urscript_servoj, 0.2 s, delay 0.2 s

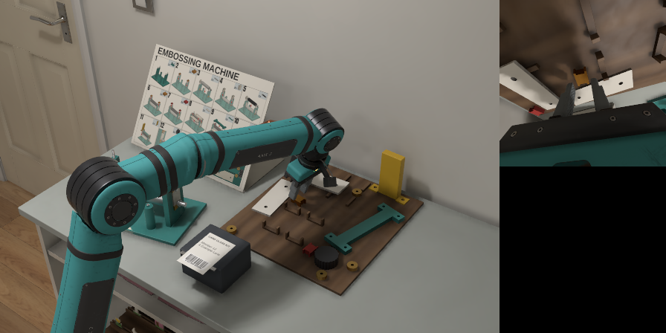R joints 35 15 88 18 79 -100, 700 -371 45, 15 27 -95, -87 49 0, 29. Base. Camera -660 -690 1117, 77 26 -58, 29 -96 -3
servoj([0.6192, 0.2584, 1.5443, 0.3212, 1.3796, -1.7414])
rq_move(187)
set_base([0.000, 0.000, 0.0000])

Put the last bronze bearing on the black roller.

servoj([0.6187, 0.2630, 1.5663, 0.3229, 1.3549, -1.7495])
set_base([0.000, 0.000, 0.0001])
